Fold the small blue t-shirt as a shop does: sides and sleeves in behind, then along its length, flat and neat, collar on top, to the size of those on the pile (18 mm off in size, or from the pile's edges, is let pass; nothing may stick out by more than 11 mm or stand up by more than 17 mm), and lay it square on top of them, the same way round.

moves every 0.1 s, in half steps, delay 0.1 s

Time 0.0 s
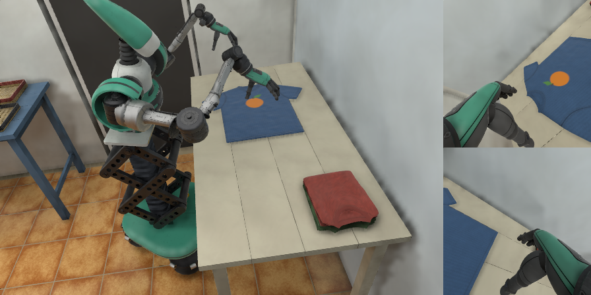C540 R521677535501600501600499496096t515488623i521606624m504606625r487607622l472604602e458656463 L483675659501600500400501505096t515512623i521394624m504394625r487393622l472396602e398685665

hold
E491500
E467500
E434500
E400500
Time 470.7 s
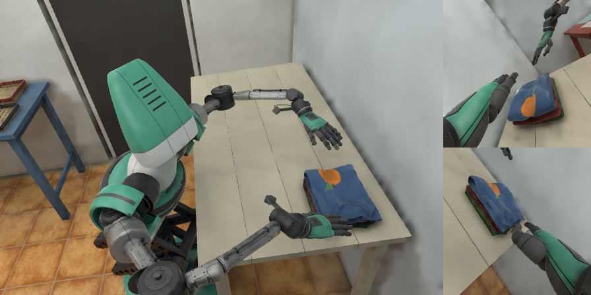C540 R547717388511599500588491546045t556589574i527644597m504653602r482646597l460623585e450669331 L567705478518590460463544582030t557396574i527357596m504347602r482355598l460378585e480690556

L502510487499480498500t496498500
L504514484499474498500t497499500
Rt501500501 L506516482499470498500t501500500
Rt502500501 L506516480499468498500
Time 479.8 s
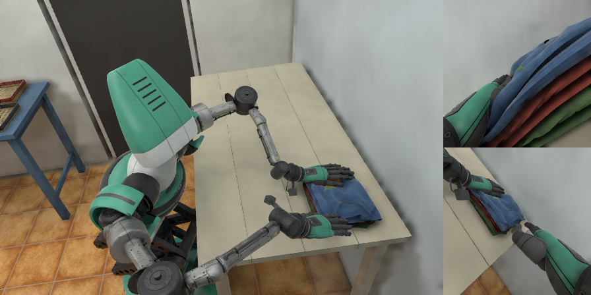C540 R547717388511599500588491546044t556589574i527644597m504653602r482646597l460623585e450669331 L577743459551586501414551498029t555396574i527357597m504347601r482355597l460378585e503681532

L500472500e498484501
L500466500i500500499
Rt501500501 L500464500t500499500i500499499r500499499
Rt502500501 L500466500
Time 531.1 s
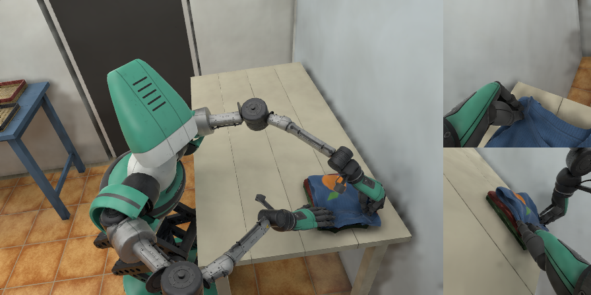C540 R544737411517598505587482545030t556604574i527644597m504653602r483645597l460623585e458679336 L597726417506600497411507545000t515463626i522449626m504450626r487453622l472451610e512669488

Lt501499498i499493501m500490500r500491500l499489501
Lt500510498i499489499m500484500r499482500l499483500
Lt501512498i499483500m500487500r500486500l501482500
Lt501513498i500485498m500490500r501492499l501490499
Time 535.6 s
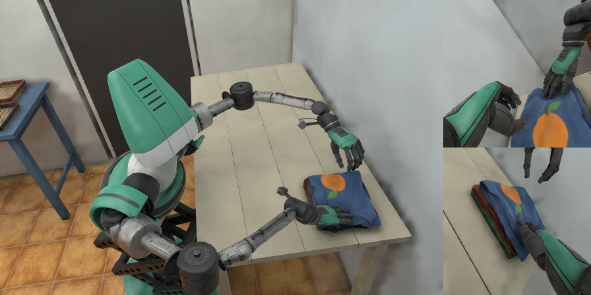C540 R557734409506600498587496549030t556604574i527644597m504653602r483645597l460623585e467676347 L584703451516591461461542582027t515474624i521432625m504432625r488432622l472429609e500678536

L482510555485526495500
L483512553485526495500
L484512547485522495500
L487510541488518496500e497530502
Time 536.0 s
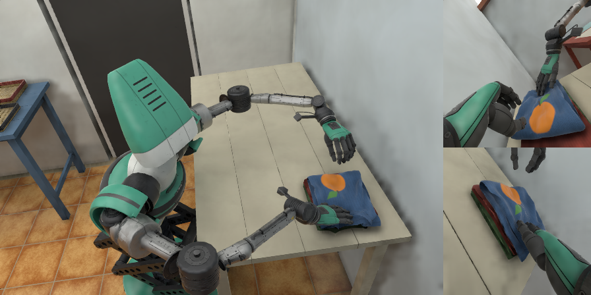C540 R557734409506600498587496549030t556604574i527644597m504653602r483645597l460623585e467676347 L581705463512585449479552583027t515474624i521432625m504432625r488432622l472429609e497684541

L493508530492514498500e500528496
Rm500500501 L495508519495510499500
L497504507
Rm500499501
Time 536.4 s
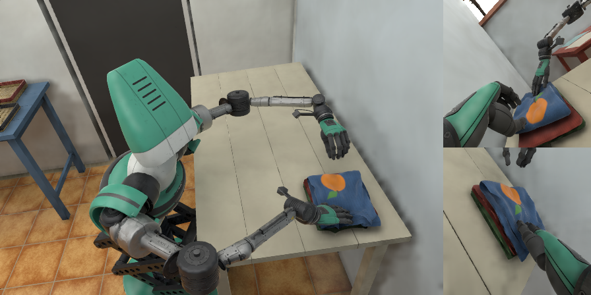C540 R557734409506600497587496549030t556604574i527644597m504654602r483645597l460623585e467676347 L579707469508581442489559580027t515474624i521432625m504432625r488432622l472429609e497689541

Rm500500499 L498500501
Rm500500499
Rm500499500
hold
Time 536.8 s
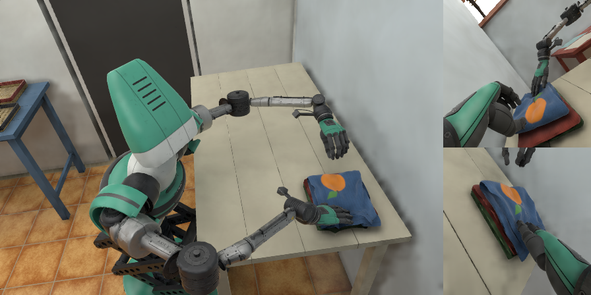C540 R557734409506600497587496549030t556604574i527644597m504654601r483645597l460623585e467676347 L578707469508581442489559580027t515474624i521432625m504432625r488432622l472429609e496689541

Rm500499502
hold
Le503490501
Le501482502
Ri501499500 Le502476503
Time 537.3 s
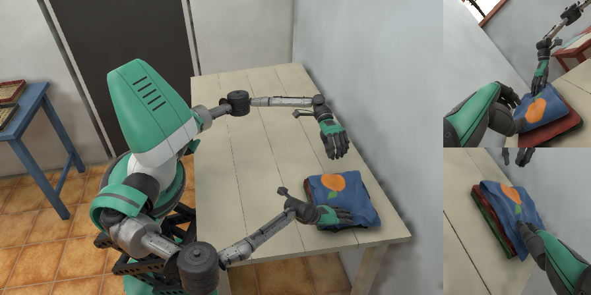C540 R557734409506600497587496549030t556604574i527644597m504654602r483645597l460623585e467676347 L578707469508581442489559580027t515474624i521432625m504432625r488432622l472429609e496688541

L500498500e501474502
Rm500499501 Le503476501
Le500474500
Ri500500501
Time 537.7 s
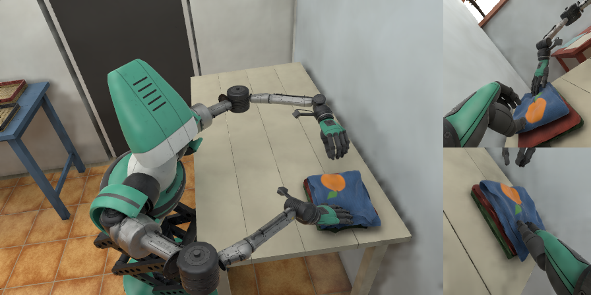C540 R557734409506600497587496549030t556604574i527643597m504653602r483645597l460623585e467676347 L579707469508581442489559580027t515474624i521432625m504432625r488432622l472429609e497683541

Le500486500
hold
L500498500
Ri499500500
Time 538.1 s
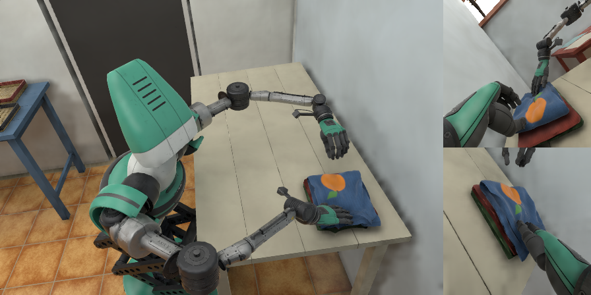C540 R557734409506600497587496549030t556604574i527643597m504653602r483645597l460623585e467676347 L579707469508581442489559580027t515474624i521432625m504432625r488432622l472429609e497680541

hold
Rm500499500
hold
hold
L500502500
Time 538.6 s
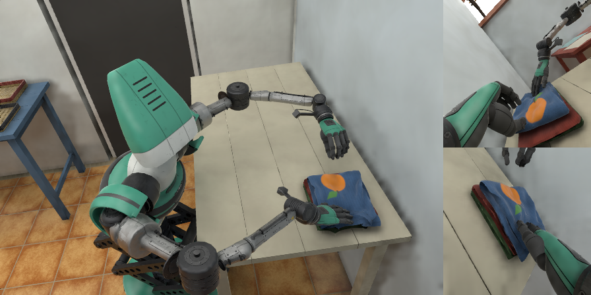C540 R557734409506600497587496549030t556604574i526643597m504653602r483645597l460623585e467676347 L579707469508581442489559580027t515474624i521432625m504432625r488432622l472429609e497680541

L500504500497502499500
L498508501495502499500
Rm500499502 L498514501493502500500
Ri501500500 L500516500493502500500
